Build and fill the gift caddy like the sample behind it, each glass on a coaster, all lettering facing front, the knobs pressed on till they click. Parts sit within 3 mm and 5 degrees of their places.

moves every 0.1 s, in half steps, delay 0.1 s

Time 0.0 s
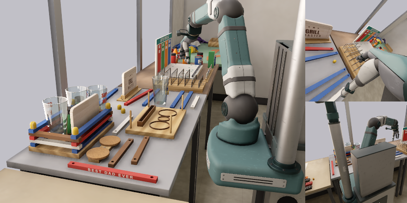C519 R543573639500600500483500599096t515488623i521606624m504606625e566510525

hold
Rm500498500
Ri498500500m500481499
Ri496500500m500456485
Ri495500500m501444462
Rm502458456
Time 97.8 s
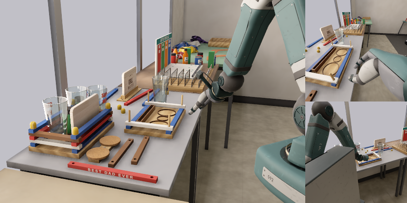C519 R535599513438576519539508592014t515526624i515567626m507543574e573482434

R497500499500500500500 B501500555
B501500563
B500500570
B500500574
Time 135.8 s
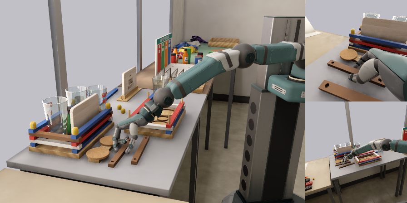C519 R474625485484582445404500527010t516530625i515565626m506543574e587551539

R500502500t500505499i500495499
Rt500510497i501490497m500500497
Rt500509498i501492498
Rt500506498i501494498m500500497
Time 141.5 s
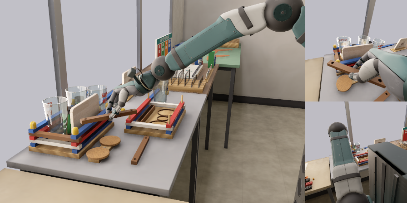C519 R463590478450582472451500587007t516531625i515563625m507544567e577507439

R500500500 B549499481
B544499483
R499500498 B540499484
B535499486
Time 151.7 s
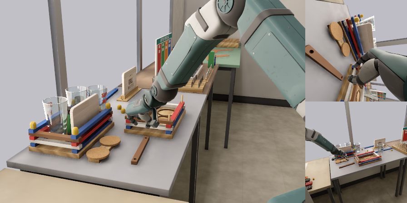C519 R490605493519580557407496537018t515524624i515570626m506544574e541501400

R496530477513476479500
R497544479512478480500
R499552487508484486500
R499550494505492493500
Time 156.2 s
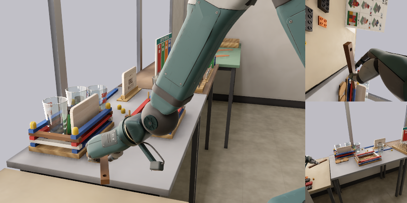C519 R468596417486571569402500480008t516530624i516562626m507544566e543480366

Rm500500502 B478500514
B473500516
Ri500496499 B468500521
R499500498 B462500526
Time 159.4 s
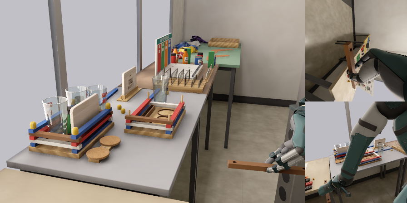C519 R573596411430571510486500401008t516530624i515562626m507544568e647481464

R498500501 B490499508
B495499504
B497499501
B493499501
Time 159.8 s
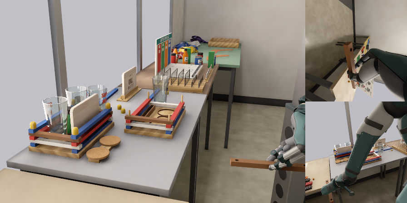C519 R574596414430571509487500401008t516530624i515562626m507544568e647480467

B486499499
B479499496
B473499491
B468500488
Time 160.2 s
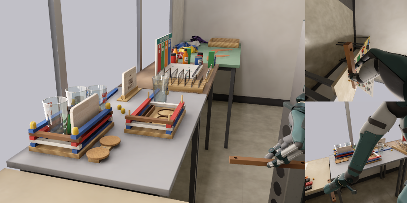C519 R574596420430571509488500401008t516530624i515562626m507544568e646480475

B463500484
B457501484
B452501484
B448501484
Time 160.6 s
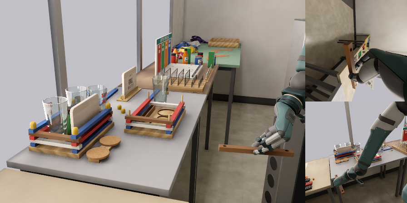C519 R569596439430571510485500401008t516530624i515562626m507544568e643480494

B444501484
B439502483
B436502483
B434502485
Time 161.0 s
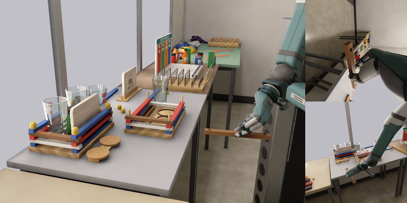C519 R564596469431571513481500402008t516530624i515562626m507544568e639480522

R502500499 B431502486
B429502485
B428502486
B428502487
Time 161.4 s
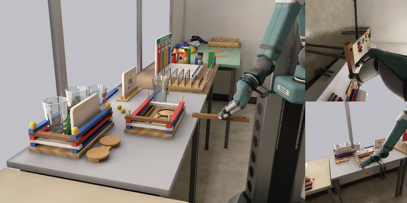C519 R558596508432571516477500403008t516530624i515562626m507544568e637480554

B427502488
B427502488
B428502489
B429502489
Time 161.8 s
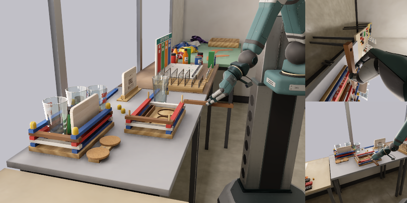C519 R555596545432571519472500404008t516530624i515562626m507544568e635480587

B432502490
B434502490
B436501491
B439501492
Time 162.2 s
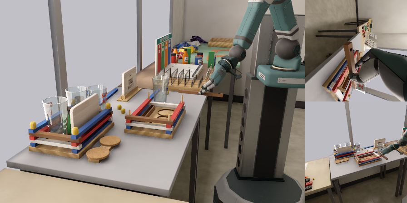C519 R554596579433571522469500405008t516530624i515562626m507544568e636480618

B444501491
B448501491
B452501493
B458501494
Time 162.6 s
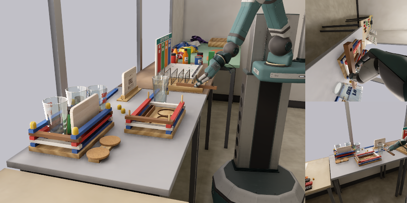C519 R554596605434571524466500406008t516530624i515562626m507544568e637480642

B463501494
B468501496
B474501497
B480500499
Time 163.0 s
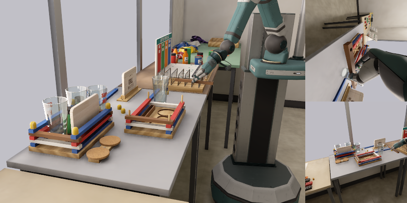C519 R554596622434571525464500407008t516530624i515562626m507544568e638480657

B486500499
B492500499
hold
hold
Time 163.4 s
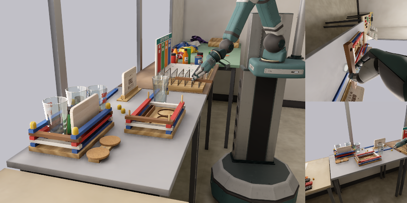C519 R555596626434571525465500407008t516530624i515562626m507544568e638480661

hold
hold
hold
hold
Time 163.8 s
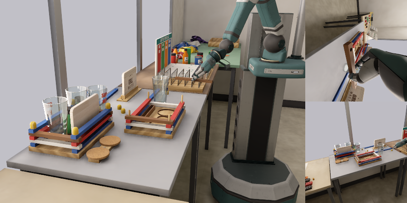C519 R555596626434571525464500407008t516530624i515562626m507544568e638480661

hold
R493470495
R483442486
R464438468500498500500
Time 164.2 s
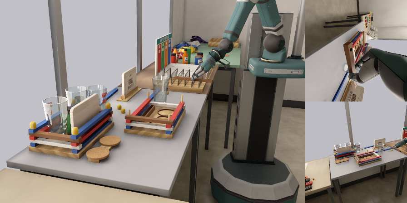C519 R553592625434571525464500407008t516530624i515562626m507544568e642478663

R441446448502496499500
R427464435501494497500
R427478426501494497500
R429492423502494499500t500506499i501495499m500500499
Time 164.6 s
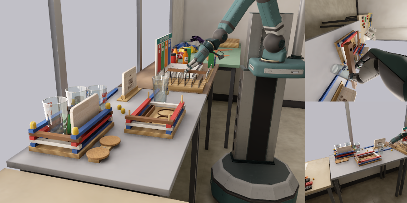C519 R538581612435572523468501405008t516530624i515562626m507544568e637481659

R428502421500494500500t500507498i501494498m500500498
R430516420500494500500t500508498i501492498m500500497
R436528421500494500500
R445548430500494500500t500508498i501491498m500500498
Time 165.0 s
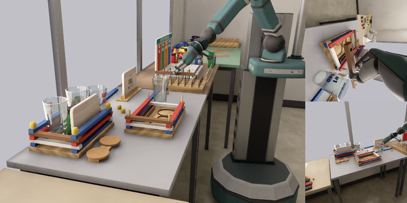C519 R524583597435573521471502404007t516531624i515562626m507544565e625492650

R457566444m500501498
R475568464t500507498i501493497
R490558483500498500500t501505499i501494498
R499534494t500503500i500497499m500499501
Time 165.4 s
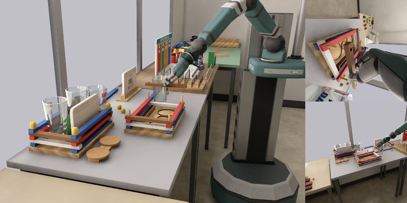C519 R516597587435573520474503404008t516531624i515562625m507545563e616504643

Rt500504499m500499503
hold
Rt500504499m499500503
hold
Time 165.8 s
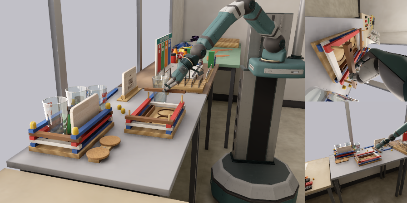C519 R516599587434573520474503403008t516531624i515563626m507544566e615505642

R502500499498500501500
hold
R501500502497502499500
R501502502
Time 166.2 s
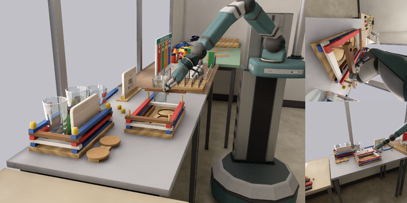C519 R516599587434573519474502404008t516531624i515562626m506544567e616505642

R501504502
R500506500
R500508500
R500512500
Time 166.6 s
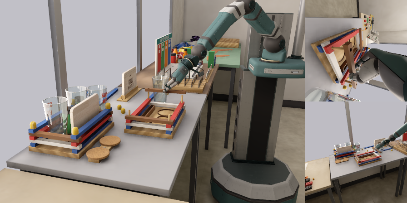C519 R516600587435573519473501404008t516531624i515562626m506544567e615505642

R500516500
R500516500
hold
hold
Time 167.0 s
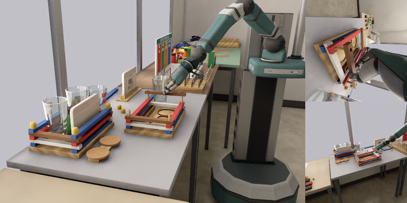C519 R516603587435573519473501404008t516531624i515562626m506544567e614507642

hold
R500516500
R500532500
R500532500
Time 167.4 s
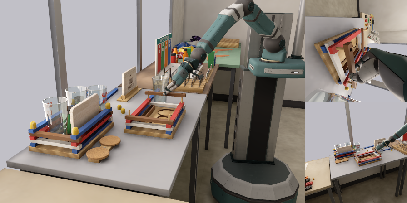C519 R516607587435573519473501404008t516531624i515563626m506544567e613509641

R502526499t501503499i501497499
R500514500t500501500i500499500
R500506500t500499500i500501500
Rt500497500i500503500
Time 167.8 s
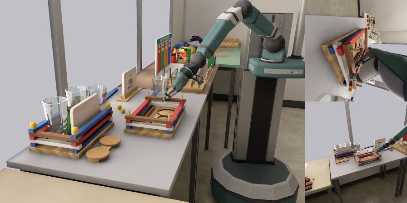C519 R516610587435573519473501404008t516531624i515563626m506544567e612511640

Rt500495500i500505500
Rt500493500i500507500m500500502
Rt500496500i500505500
Rm500500502
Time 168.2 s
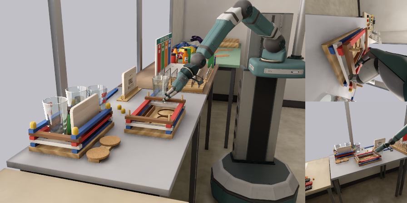C519 R516610587435573519473501404017t516525624i515569626m506544568e612511640

Rm500500502
Rm500500502
R500496500m500500502
R500470500i500499500m500500502
R499438503497502499500m500500502
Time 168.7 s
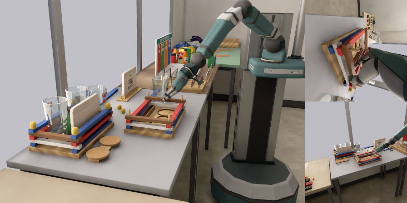C519 R516608587435573519473501404018t515524624i516571626m506544571e613509641

R495412512493508495500m500500502
R489404522490514490500m500500502
R484416529485520485500
R481440536482526485500
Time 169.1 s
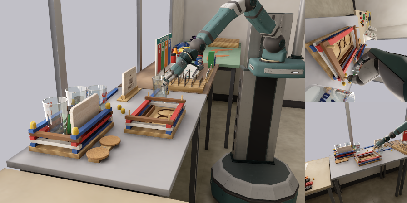C519 R514588592443580520461495408018t515524624i516570626m506544574e618500646

R479460539480528484500
R480474541480528484500
R480484543480528484500
R480492543481528486500
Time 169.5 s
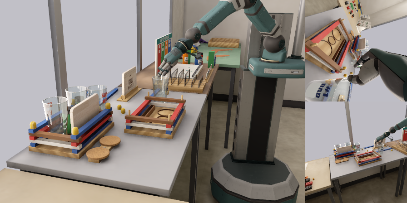C519 R511583601458589518441488420018t515524624i516570626m506544574e618497651

R482496542481530486500
R483498544479530487500
R483500544479530487500
R485500543481530486500
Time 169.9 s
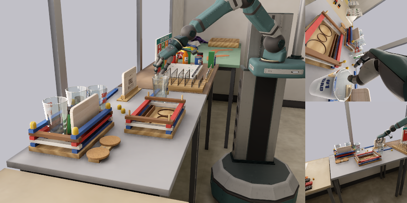C519 R508583609471595511423483438018t515524624i516570626m506544574e616497654

R485500543482528487500
R486498545480530488500
R486498545480530488500
R488500544480530488500
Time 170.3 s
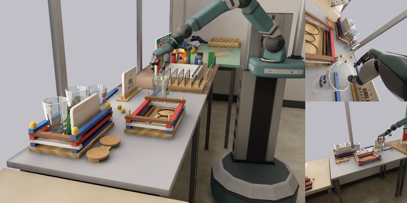C519 R505583617480598502411483457018t515524624i516570626m506544574e615497658

R489500545480530488500
R489500545481530490500
R489500545481530490500
R490502544481530490500
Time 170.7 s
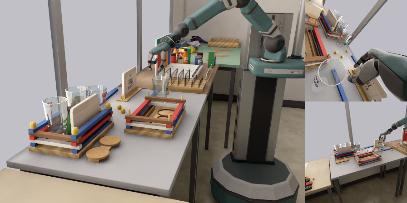C519 R503583627488599489402487484018t515524624i516570626m506544574e614497662

R490506544479530491500
R491512546479532491500
R493526545481530490500
R493540545481530490500
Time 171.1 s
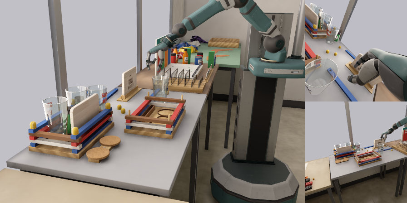C519 R502587636491597476401493509018t515524624i516570626m506544574e612498665

R495564544482530492500
R496586539483526494500
R498600529488520495500
R497600520492512498500
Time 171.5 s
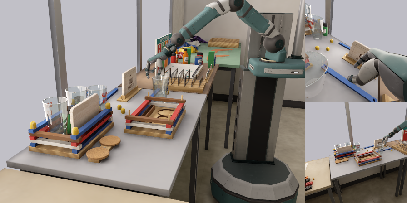C519 R501603642491594467403499526018t515524624i516570626m506544574e606505667

R500584512496506500500
R500562504
R499532503
R499510503500500500500
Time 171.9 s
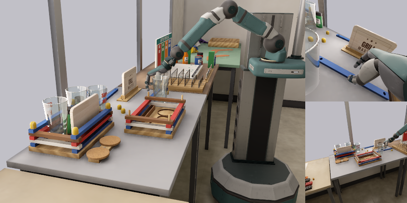C519 R501617644490593466404500528018t515524624i516570626m506544574e601512667

R501500502
hold
R500502500
R500516500
R499532498
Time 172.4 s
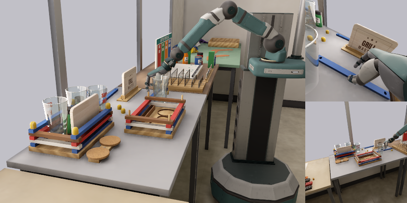C519 R501619644490593466404500528018t515524624i516570626m506544574e601513667

R499536498
R500528500t500505500i500494500
R501518502
Ri500493499
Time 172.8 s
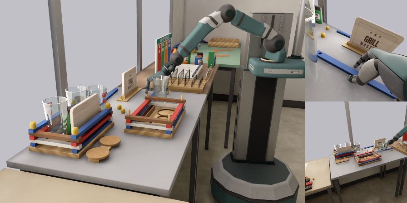C519 R501625644490593466404500528013t516527624i516566626m506544574e598517667

R500502500t500504500
Rt500501500i500497499
Rt500505499i501494499m500500499
Rt500509497i501490497m500500497
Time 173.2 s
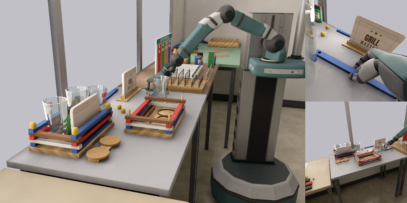C519 R501625644490593466404500528009t516529624i516562625m506544574e598517667

Rt501512496i502487496
Rt500507498i501493498m500500497
R500496500t500504499i501496499m500500497
R500470500i500496499m500500497
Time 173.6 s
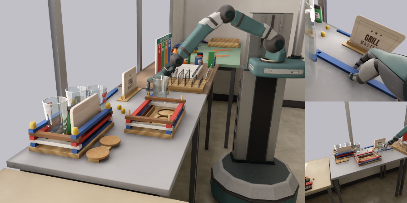C519 R501624644490593466404500528008t516530624i516561625m506544569e598517667

R500438500m500500497
R500416500m500500497
R500406500
R500402500m500500497
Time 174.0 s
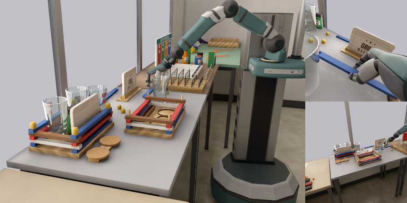C519 R501608644490593466404500528008t516530624i516561625m506544566e604507668

R503400496
R506400483500498500500
R512406464500494500500
R524426436500488500500
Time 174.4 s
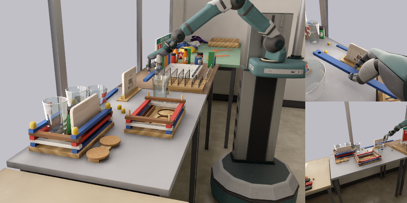C519 R503585638491593465403500525008t516530624i516561625m506544564e612497667

R533452420500486500500
R532476422500486500500
R526492440500490500500
R515500466499494498500
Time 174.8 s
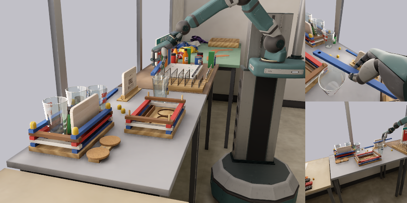C519 R508581625493593465401500517008t516530624i516561625m506544564e617494663

hold
hold
R499500498
R500500500
B506500499
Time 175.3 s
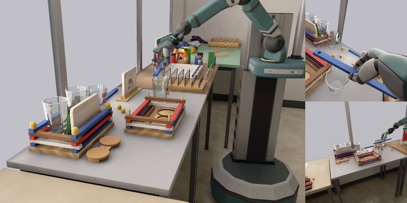C519 R509581624494593465401500516008t516530624i516561625m506544564e617494662

B516500497
B527500494
B537500491
B546499488
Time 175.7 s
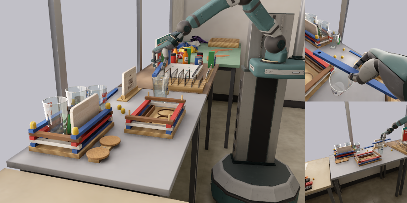C519 R507581617494593465402500518008t516530624i516561625m506544564e616494653

B553499487
Rt500505499i501494499 B559499487
B564499487
R500500500500500500500 B566499485
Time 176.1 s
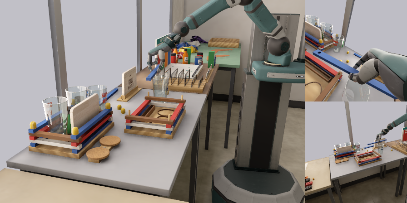C519 R501581600492593465402500522008t516530624i516561625m506544564e610494630

B566499486
B564499486
B560499486
Rm500500501 B555499487
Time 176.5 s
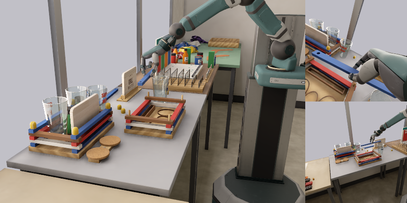C519 R492581578491593466404500526008t515530624i516561625m506544564e604494605

Ri500495498 B549499490
B540500492
Rm500500501 B530500494
B518500495
